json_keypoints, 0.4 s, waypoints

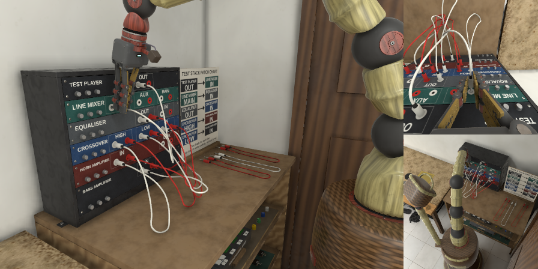R 760 -2 333, 28 -11 -95, 35 94 -1, 12. Base. Camera 396 724 461, 18 -95 -27, -98 -18 0
{"arm": {"points": [726.2, 11.6, 447.5, 754.6, -17.2, 333.4, 766.1, 13.2, 333.2]}, "base": [0.0, 0.0, 0.000]}

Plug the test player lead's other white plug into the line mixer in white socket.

{"arm": {"points": [741.4, 5.8, 448.4, 772.0, -17.1, 334.2, 779.0, 1.6, 334.1]}, "base": [-0.1, 0.0, 0.000]}
